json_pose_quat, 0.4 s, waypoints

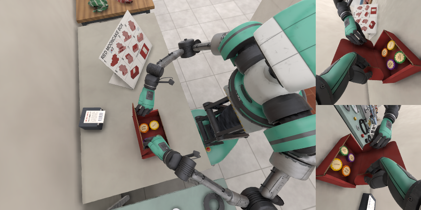R 552 -91 949, 51 5 -86, 13 98 13, 0, tips 16 41 123, 21 55 125, 4 55 124, -12 57 121, -27 56 109. L 549 101 949, 53 -5 -84, -12 98 -13, 0, tips 16 -42 122, 21 -56 124, 4 -56 124, -12 -59 121, -27 -58 109. Base. Camera 518 201 1639, -7 -40 -91, -97 23 -3
{"right": {"position": [0.552, -0.091, 0.949], "rotation": [0.264, 0.081, 0.960, 0.046], "gripper": 0.000, "thumb": [0.016, 0.041, 0.123], "index": [0.021, 0.055, 0.125], "middle": [0.004, 0.055, 0.124], "ring": [-0.012, 0.057, 0.121], "little": [-0.027, 0.056, 0.109]}, "left": {"position": [0.549, 0.101, 0.949], "rotation": [0.275, -0.078, 0.957, -0.048], "gripper": 0.000, "thumb": [0.016, -0.042, 0.122], "index": [0.021, -0.056, 0.124], "middle": [0.004, -0.056, 0.124], "ring": [-0.012, -0.059, 0.121], "little": [-0.027, -0.058, 0.109]}, "base": [0.000, 0.000, 0.000]}

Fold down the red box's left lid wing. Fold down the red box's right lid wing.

{"right": {"position": [0.552, -0.086, 0.947], "rotation": [0.265, 0.123, 0.954, 0.069], "thumb": [0.016, 0.051, 0.119], "index": [0.020, 0.047, 0.122], "middle": [0.005, 0.054, 0.123]}, "left": {"position": [0.548, 0.096, 0.947], "rotation": [0.275, -0.122, 0.951, -0.073], "thumb": [0.016, -0.051, 0.119], "index": [0.020, -0.050, 0.122], "middle": [0.004, -0.055, 0.124], "little": [-0.028, -0.059, 0.109]}}
